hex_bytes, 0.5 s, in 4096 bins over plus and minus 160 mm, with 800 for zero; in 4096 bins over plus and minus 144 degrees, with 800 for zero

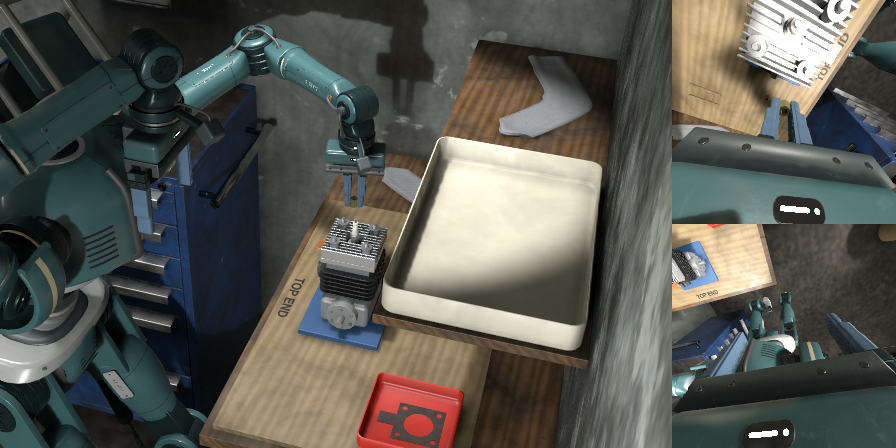R -209 713 1006, 0 100 0, -29 0 -96, 110. L 66 1016 1449, 1 100 -1, -100 1 9, 13. Base. Camera 1240, 2 60 80, 100 -3 0

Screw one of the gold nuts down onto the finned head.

800800800800800800000A378D87948027FD79CFEF800800800
